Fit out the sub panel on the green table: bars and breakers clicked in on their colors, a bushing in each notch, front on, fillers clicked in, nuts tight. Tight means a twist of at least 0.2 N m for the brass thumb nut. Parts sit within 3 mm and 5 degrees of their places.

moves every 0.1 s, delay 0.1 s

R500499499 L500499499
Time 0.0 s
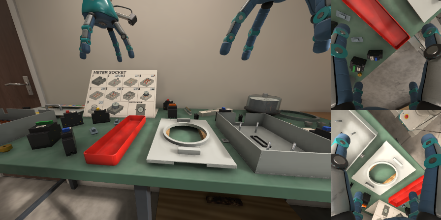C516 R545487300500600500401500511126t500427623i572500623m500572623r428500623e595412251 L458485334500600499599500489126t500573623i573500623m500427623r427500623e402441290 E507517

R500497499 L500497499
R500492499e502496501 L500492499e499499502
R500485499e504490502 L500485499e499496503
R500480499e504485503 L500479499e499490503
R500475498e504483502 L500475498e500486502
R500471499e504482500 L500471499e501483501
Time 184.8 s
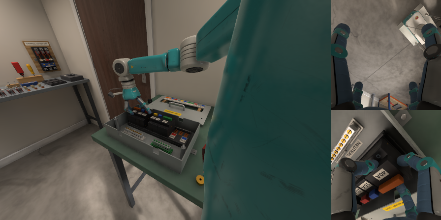C530 R464571370512599496549498587040t500476620i532500622m500530621r408500611e525505349 L383479230501600500550500587126t500573623i573500623m500427623r427500623e399447163 E440530

hold
Rt500509496m500467483r496500497
Rt500496500m500502499
Rt500495500m500517499r496500497
Rt500499498m500517499
Rt500503498m500518499
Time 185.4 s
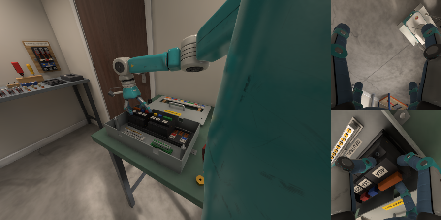C530 R464570371512599496549497587055t500471621i532500622m500539621r404500608e525505350 L383479230501600500550500587126t500573623i573500623m500427623r427500623e398447163 E440530

R501500499t500504499m500503500
Rt500502501m500496501
Rt500503501m500492501
Rt500504502m500494501
Rt500506501
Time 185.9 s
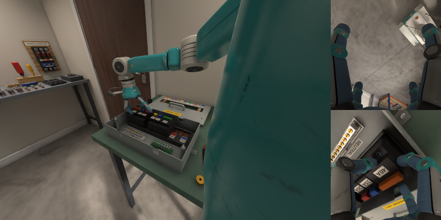C530 R464570370512599496549497587053t500473621i532500622m500539622r404500608e525505349 L383480230501600500550500587126t500573623i573500623m500427623r427500623e399447163 E440530

Rt500506500
Rt500506498
R502498501t500505496
R502489502t500504494
R505479502501501500500t500502493e507495504
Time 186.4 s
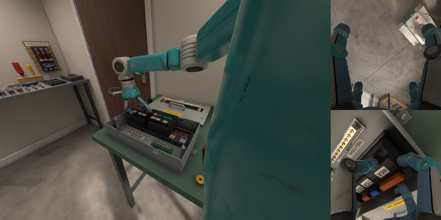C530 R464568370512599496549498587049t500475621i532500622m500538622r404500608e525504350 L383480230501600500550500587126t500573623i573500623m500427623r427500623e399447163 E440530

R517476501502509501500t500501493
R531481500502518502500t500494502m500500501r499500499
R541489500503525503500t500492507i500500501r498500499
R545495500503528504500
R545498500503527504500t500496505r499500499
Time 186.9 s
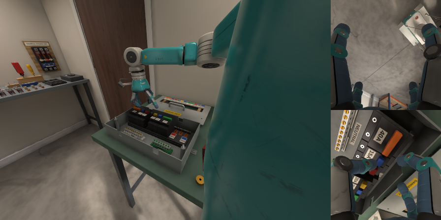C530 R479561371506600498576496565054t500471621i532500623m500538623r402500606e546502353 L383480230501600500550500587126t500573623i573500623m500427623r427500623e398447163 E440530

R542499501502526504500t500498502
R533499500502520504500
R522499500501514503500r498500498
R511499500500507501500
hold
